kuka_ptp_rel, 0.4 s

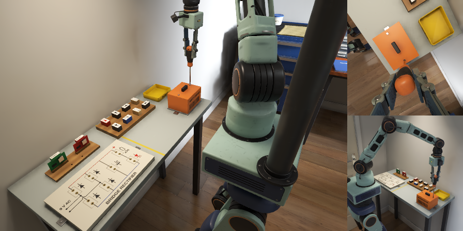R joints 58 30 22 88 -12 63 -108, 424 -365 269, 2 -1 -100, 96 -28 2, 33. Torso joints 422. Base. Camera -75 551 655, 45 -67 -59, -85 -53 -4

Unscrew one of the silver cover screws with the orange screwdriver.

PTP_REL {A1 -4.79, A2 -1.19, A3 -6.36, A4 -0.66, A5 3.17, A6 0.83, A7 25.16}
GRIP(23.8)
